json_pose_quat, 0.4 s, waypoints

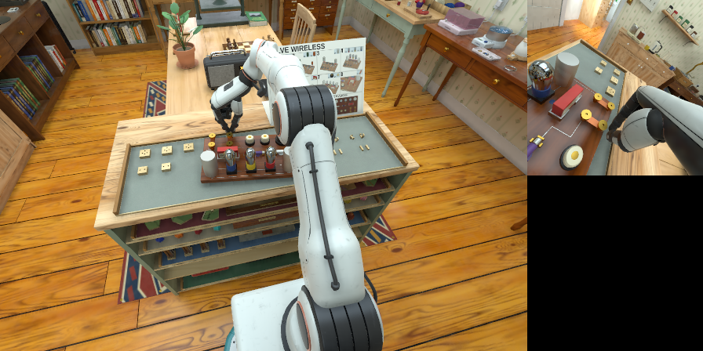R 759 99 64, 0 0 -100, 15 99 0, 0, tips 21 57 177, 23 75 178, 9 61 97, -14 57 86, -30 57 78. Base. Camera 17 139 673, 62 -14 -77, -23 -97 0
{"arm": {"position": [0.759, 0.099, 0.064], "rotation": [0.000, -0.077, -0.997, 0.002], "gripper": 0.000, "thumb": [0.021, 0.057, 0.177], "index": [0.023, 0.075, 0.178], "middle": [0.009, 0.061, 0.097], "ring": [-0.014, 0.057, 0.086], "little": [-0.030, 0.057, 0.078]}, "base": [0.000, 0.000, 0.000]}

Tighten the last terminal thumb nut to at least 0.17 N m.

{"arm": {"position": [0.750, 0.101, 0.059], "rotation": [-0.002, -0.077, -0.997, 0.001], "thumb": [0.021, 0.061, 0.175], "index": [0.024, 0.071, 0.177], "middle": [0.009, 0.062, 0.096], "ring": [-0.014, 0.059, 0.086]}}
